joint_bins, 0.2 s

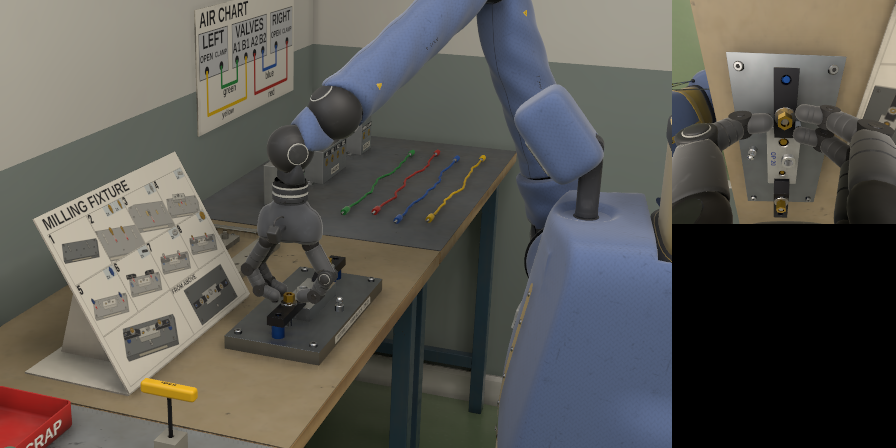R joints 164 -3 -130 111 -18 54 -136, 533 174 74, 0 0 -100, 99 -16 0, 25, tips 0 -24 159, 15 23 160, -15 23 160. Torso joints 306. Base. Camera 133 1724 766, 19 -92 -33, -98 -21 2

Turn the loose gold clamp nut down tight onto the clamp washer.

125 130 132 128 121 127 119 23 128 133 128 128 124 128 128 124 128 129 128 128 128
